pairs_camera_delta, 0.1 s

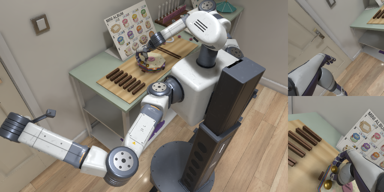R -12 -228 1404, -1 69 72, -79 -44 42, 27, tips 14 26 125, 24 68 125, 6 68 125, -10 40 66, -22 39 59. L -420 157 814, -1 69 72, 58 59 -55, 96, tips 15 12 123, 21 -106 124, 4 -106 125, -13 -107 122, -28 -104 102. Base. Camera 925, 1 -69 -72

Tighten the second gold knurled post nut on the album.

R: position x=+0 y=-1 z=+1 rotation rx=-0.2 ry=-14.9 rz=-15.5 grip=-1 thumb thumb_x=+0 thumb_y=+0 thumb_z=+0 index index_x=+0 index_y=+0 index_z=+0 middle middle_x=+0 middle_y=-1 middle_z=+0 ring ring_x=+0 ring_y=+0 ring_z=+0 little little_x=+0 little_y=+0 little_z=+0 | L: position x=+0 y=+0 z=+0 rotation rx=-0.1 ry=+0.0 rz=+0.0 | base forward=+0 left=+0 turn_left=+0.0
